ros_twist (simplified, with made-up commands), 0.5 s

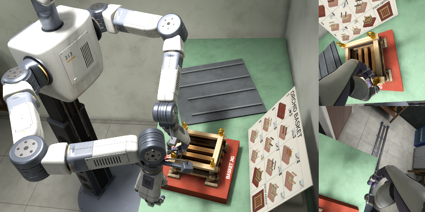R 613 -269 306, -8 46 -88, 1 -88 -47, 23, tips 15 28 125, 24 65 126, 7 66 125, -10 40 66, -21 39 59. L 515 -42 176, -40 -23 -89, -66 -59 45, 9, tips 18 -32 125, 22 -63 125, 5 -50 120, -10 -43 56, -22 -42 51. Base. Camera 968 -679 1198, -43 57 -70, 86 49 -12

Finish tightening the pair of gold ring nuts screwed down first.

right_twist: {linear: {x: -0.001, y: -0.001, z: 0.001}, angular: {x: 0.00, y: 0.00, z: 0.00}}
right_gripper: {position: 0.023}
right_thumb: {thumb_x: 0.000, thumb_y: 0.000, thumb_z: 0.000}
right_index: {index_x: 0.000, index_y: 0.000, index_z: 0.000}
right_middle: {middle_x: 0.000, middle_y: 0.000, middle_z: 0.000}
right_ring: {ring_x: 0.000, ring_y: 0.000, ring_z: 0.000}
right_little: {little_x: 0.000, little_y: 0.000, little_z: 0.000}
left_twist: {linear: {x: 0.000, y: 0.000, z: 0.000}, angular: {x: 0.00, y: 0.00, z: 0.00}}
left_gripper: {position: 0.025}
left_thumb: {thumb_x: 0.001, thumb_y: 0.025, thumb_z: 0.003}
left_index: {index_x: 0.002, index_y: -0.019, index_z: 0.001}
left_middle: {middle_x: 0.001, middle_y: -0.027, middle_z: 0.007}
left_ring: {ring_x: 0.000, ring_y: 0.006, ring_z: 0.010}
left_little: {little_x: -0.001, little_y: 0.003, little_z: 0.006}
cmd_vel: {linear: {x: 0.000, y: 0.000}, angular: {z: 0.000}}
